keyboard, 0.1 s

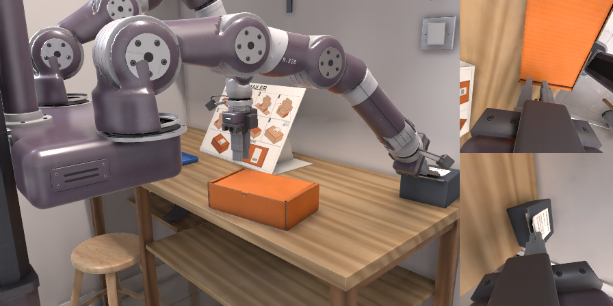R 469 328 998, 56 57 60, 40 -82 41, 0. L 21 304 1087, 0 100 0, -63 0 -78, 19. Base. Camera 428, -1 26 96, 100 3 0

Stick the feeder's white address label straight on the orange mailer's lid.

R> a1 r15 s1 x1 L> a1
